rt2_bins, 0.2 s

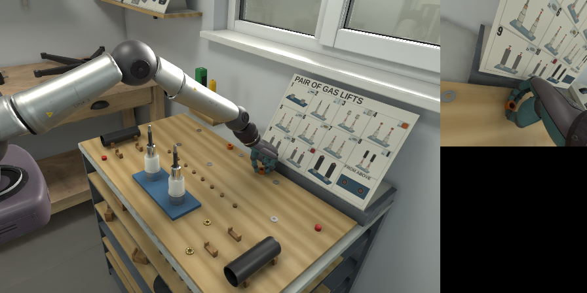R 778 -143 30, -1 1 -100, 87 -50 -1, 17, tips 15 29 124, 23 61 125, 6 61 125, -9 41 58, -21 40 52. Base. Camera 101 -680 629, 57 64 -52, 77 -64 5

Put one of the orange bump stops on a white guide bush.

0 121 130 139 128 128 128 248 128 128 128 128 128 128 128 128 128 127 129 127 128 128 128 128 128 128
